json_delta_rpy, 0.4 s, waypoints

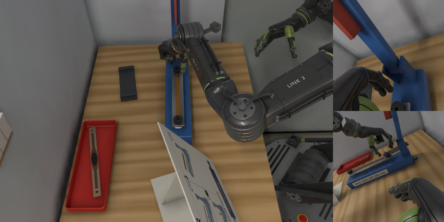R 276 77 133, -34 81 -47, 94 34 -10, 96, tips 15 -12 123, 21 106 124, 4 106 125, -13 107 122, -28 104 102. L 526 295 110, 0 0 -100, -93 37 0, 52, tips 17 -14 124, 24 -80 125, 7 -82 124, -10 -40 63, -21 -39 57. Base. Camera 25 915 839, 42 -47 -78, -78 -63 -5

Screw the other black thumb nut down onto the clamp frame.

{"right": {"position": {"x": 0.3, "y": 0.6, "z": -0.1}, "rotation": {"roll": 0.0, "pitch": -0.1, "yaw": 0.0}, "thumb": {"thumb_x": -0.1, "thumb_y": 0.0, "thumb_z": 0.0}}, "left": {"position": {"x": 0.1, "y": 0.2, "z": 9.4}, "rotation": {"roll": 0.0, "pitch": 0.1, "yaw": 0.0}, "grip": 0.52, "thumb": {"thumb_x": -1.5, "thumb_y": 0.5, "thumb_z": -0.2}, "index": {"index_x": -0.1, "index_y": 0.2, "index_z": -0.4}, "middle": {"middle_x": 0.0, "middle_y": 2.2, "middle_z": 0.6}, "ring": {"ring_x": -0.1, "ring_y": -0.5, "ring_z": 3.2}, "little": {"little_x": 0.3, "little_y": 0.0, "little_z": 2.0}}, "base": {"forward": 0.0, "left": 0.1, "turn_left": 0.0}}
